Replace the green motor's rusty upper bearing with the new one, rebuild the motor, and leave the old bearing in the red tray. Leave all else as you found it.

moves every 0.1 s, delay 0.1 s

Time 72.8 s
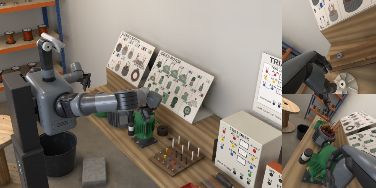C529 R505778674501600499462501592000t517533608i524553610m506545563r486543556e485695582 L399795807500600500479500402037t517480623i526427625m506427625r487460567e315762739

R498501501501449501500
R498501501501449501500e513517539
R498501501500449501500
R499501500500449500500e507510542
R499501500500449500500
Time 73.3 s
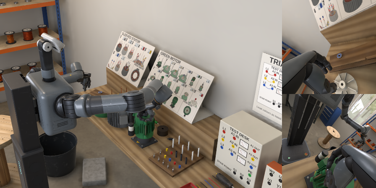C529 R504778674500600500403500524000t518533608i524553610m506545563r486543556e490703601 L399795807500600500479500402037t517480623i526427625m506427625r487460567e316762739

R499501500500449500500e501506536
R499501500500451500500e499500533
R500501500500466500500 L500500500
hold
R500501502500497500500 L499500500
